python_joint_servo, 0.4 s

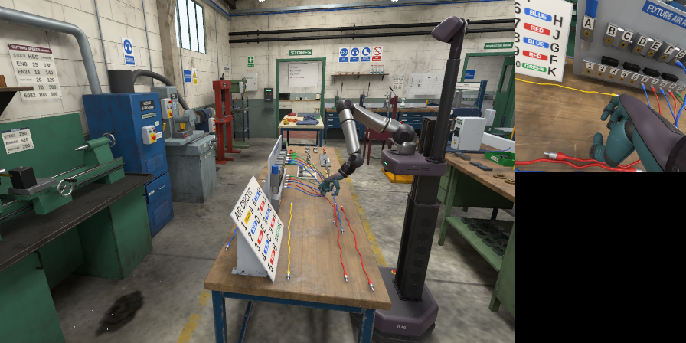R joints 11 67 51 121 44 -60 -25, 466 230 119, 10 32 -94, 95 -30 0, 14, tips 17 26 106, 17 67 108, 7 43 74, -10 40 66, -22 39 59. Torso joints 881. Base. Camera 596 1656 709, 17 -94 -31, -99 -17 -2
arm.servo_j([0.192, 1.165, 0.889, 2.112, 0.771, -1.055, -0.429])
arm.gripper.move(0.014)
arm.move_thumb(0.017, 0.026, 0.106)
arm.move_index(0.017, 0.067, 0.108)
arm.move_middle(0.007, 0.043, 0.074)
arm.move_ring(-0.010, 0.040, 0.066)
arm.move_little(-0.022, 0.039, 0.059)
torso.move(0.881)
base.move(0.000, 0.000, 0.000)

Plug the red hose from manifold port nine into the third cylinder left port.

arm.servo_j([0.055, 1.327, 0.809, 2.030, 0.556, -1.005, -0.446])
arm.move_index(0.017, 0.068, 0.108)
arm.move_little(-0.021, 0.039, 0.058)
